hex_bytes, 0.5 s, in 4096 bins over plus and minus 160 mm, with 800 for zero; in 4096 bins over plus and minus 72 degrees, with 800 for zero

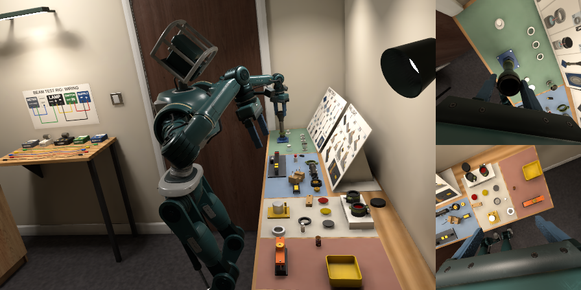R 93 360 1022, 27 96 -9, -31 0 -95, 110. L 301 549 1944, 0 100 -1, 63 -1 -78, 50. Base. Camera 723, -5 34 94, 99 14 0

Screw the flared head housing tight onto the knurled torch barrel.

8008008008008008000007FF7FA80180680165E832800800800
